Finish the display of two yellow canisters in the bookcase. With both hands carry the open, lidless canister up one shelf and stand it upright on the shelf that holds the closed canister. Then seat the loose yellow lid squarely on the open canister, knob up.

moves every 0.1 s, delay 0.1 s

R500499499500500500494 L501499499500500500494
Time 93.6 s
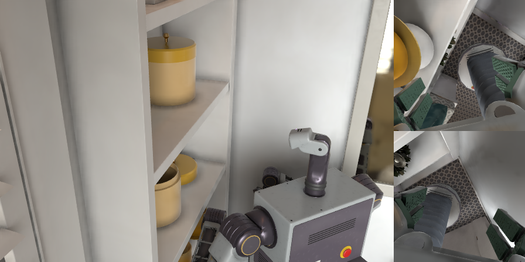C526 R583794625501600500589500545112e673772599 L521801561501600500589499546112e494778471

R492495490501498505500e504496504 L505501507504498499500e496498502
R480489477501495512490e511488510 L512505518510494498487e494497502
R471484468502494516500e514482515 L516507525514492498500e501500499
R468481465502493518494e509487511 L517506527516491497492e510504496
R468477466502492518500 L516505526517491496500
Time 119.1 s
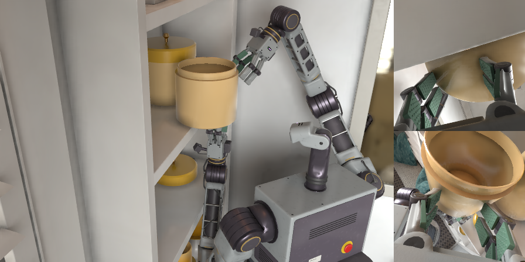C526 R536600568436573474462500592075e623640609 L521637566500400499469501405080e514780513

R482501485499507504500
R480501485498507504500
R477502485498507504500
R475502486499507504500
R475502486499507505500
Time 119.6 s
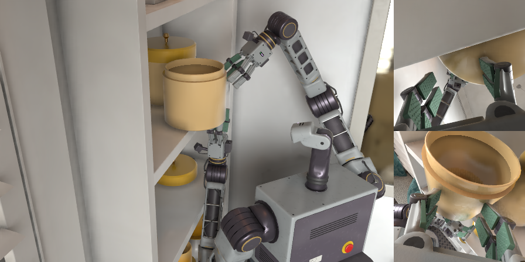C526 R528600561429567480473500596075e621639606 L521637566500400500469500405080e513780513

R475502486499506505500
R475502487499506505500
R474502488499506505500
R474502489500506504500e494496491
R474502490500506504500
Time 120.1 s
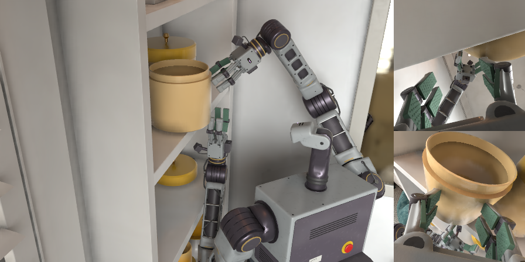C526 R515601555420559487485500599075e617638603 L521637566500400500469500405079e513780513

R474503491500506504500
R477502492499505504500
R481502494499503503500
R488501497500502502500
R494501498
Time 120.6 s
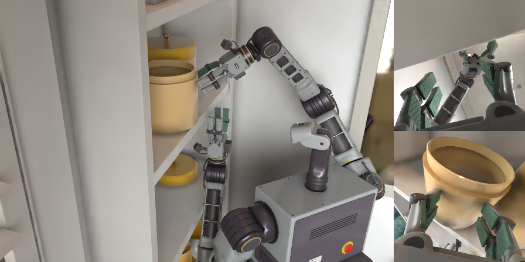C526 R505602551415553494493500600075e614636599 L521637566501400500469500405080e513780514

hold
hold
hold
R513503496500497499500 L505514500501499499505
R524508492500494499500 L508530501503498498513
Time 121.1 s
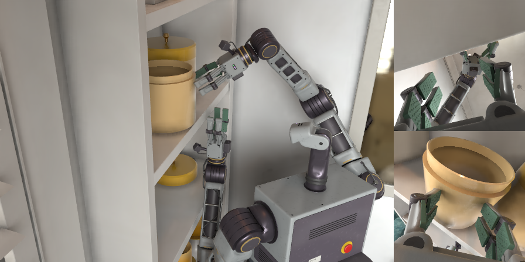C526 R504602551415553494493500600075e614636599 L521638566500400499469500405079e513780514

R529517482500490499500 L511542501504497498500e510510466
R528528470500488499500 L514548500504496498506
R525535465500487499500e503519520 L514552496503496498500
R520539463500486499500e500521518 L511554491502496499504
R513541464500486499500 L507553486502496500500
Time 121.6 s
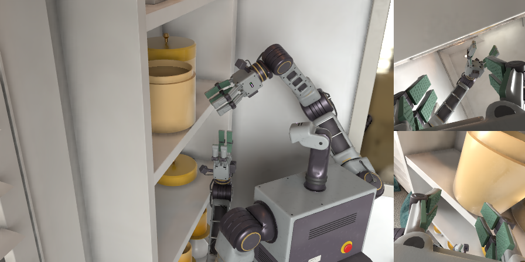C526 R517616539419554478474500596075e618644609 L526663565496400495475506403099e518784495

R506542465500487500500 L505552484502497500503
R497543467499487501500 L503552484501497500500
R491544469499487502500 L502553485501496500500e504492460
R486544472498486503500 L501553485502496501500e505492465
R482543476496487505500 L501552485502496501504
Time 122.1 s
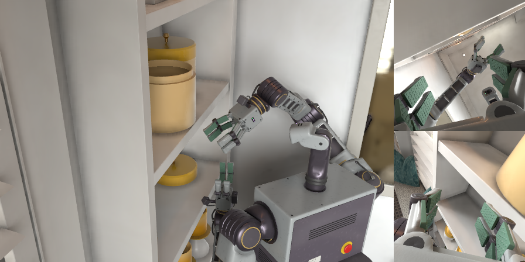C526 R516640521425552458451500587075e611657615 L527692557496400493482507402105e520782469

R477543483495489507500 L501553486501496501500
R473543490495491508500e485542507 L501553486501496501500
R468541497495494508500 L500550485501497501500
R465538503495497509496 L500544486501497501503
R463536509494500510500 L500534489
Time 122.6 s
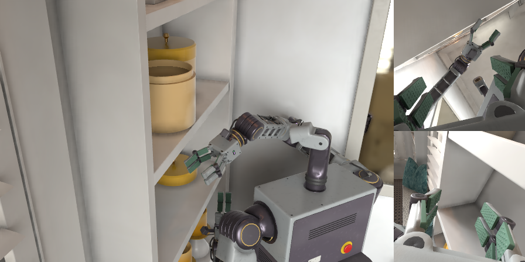C526 R501663514428538442437500578075e602677619 L527720550499400493488507401111e521778454

R462534515494503510492 L501523492501498500500e505500498
R463532522494507510500 L502511496e505501501
R467531527494509510497 Le502502502
R475526528495511509500
R482522528496513507500
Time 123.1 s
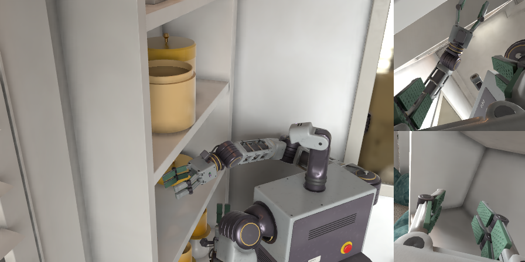C526 R482682524418518446445498583062e599698620 L527729547499400492490508401112e522777452

R488518528497515505500
R492516530498517504500
R495512531498519503496
R498507532498520502500
R501504531498521500500
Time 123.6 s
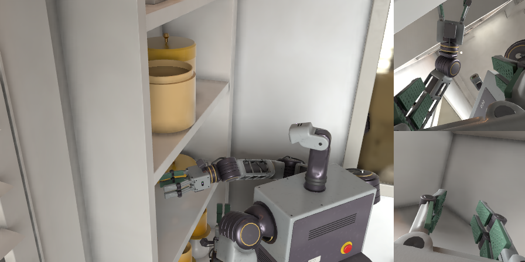C526 R476691539405509471471499596058e601722617 L527728547499400492490508401112e522777452

R503503532499521499500
R505502532499520499500
R507502533500520499500
R509503533500520498497e500503498
R511503534499520497500
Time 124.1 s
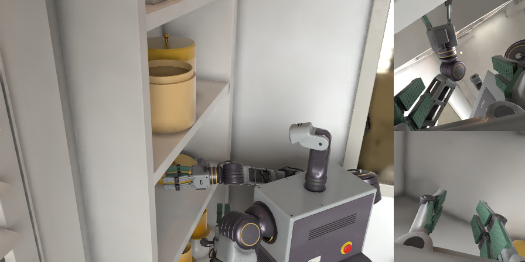C526 R477694556401510507507500600058e601732612 L527728547499400492490508401112e522777452

R513503536499519496500
R515504538498519495500
R517504542498519495500
R519505545497519493500e504496505
R521504548496518492500e506494508
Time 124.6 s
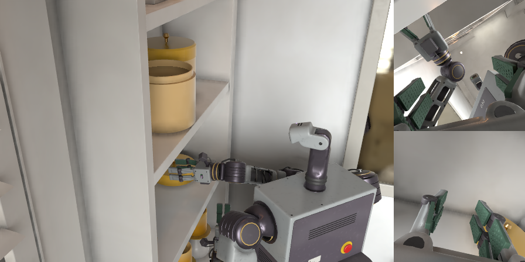C526 R484697576409518538539501592055e601733612 L527728547499400492490508401112e522776452

R522503551495517491500e507494508
R522504551494516490500e507496507
R521502549494514491500e507494507
R518502541495512492500
R513500530497508494500
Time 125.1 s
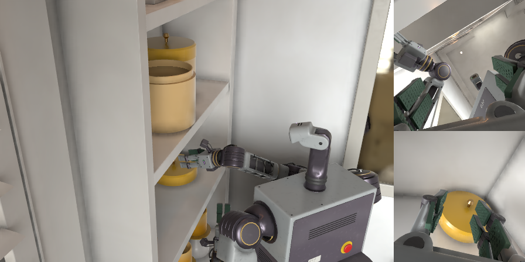C526 R494699602428536559563501577055e605731616 L527728547499400492490508401112e522776452

R509499518498505496500
hold
R502498501500501500500
hold
hold
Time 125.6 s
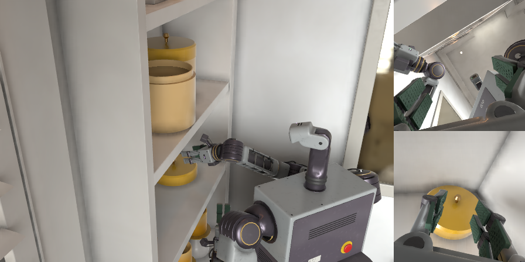C526 R496700609433541562568500573055e606729618 L527728547499400492490508401112e522776452

hold
hold
R502498500
hold
R502498500
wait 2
R494508507504500504500
R485517516507500508500
R479523522509500510500
